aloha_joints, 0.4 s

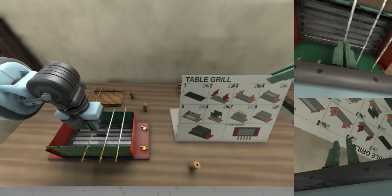R joints 138 78 -74 123 94 -98 4, 441 -377 313, 47 1 -88, -58 76 -30, 16. L joints 119 51 -83 133 -85 96 82, 372 197 136, 1 1 -100, 0 -100 -1, 4. Torso joints 394. Base. Head 0 47. Camera 199 0 477, 69 0 -73, 0 -100 0
[2.072, 0.894, -1.446, 2.317, -1.478, 1.676, 1.432, 0.03, 2.406, 1.361, -1.286, 2.141, 1.636, -1.703, 0.076, 0.14, 0.394, 0.000, 0.000, 0.000, 0.000, 0.813]

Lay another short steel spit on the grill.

[2.042, 0.896, -1.464, 2.322, -1.520, 1.658, 1.430, 0.13, 2.406, 1.360, -1.287, 2.141, 1.635, -1.703, 0.076, 0.14, 0.394, 0.000, 0.000, 0.000, -0.002, 0.811]
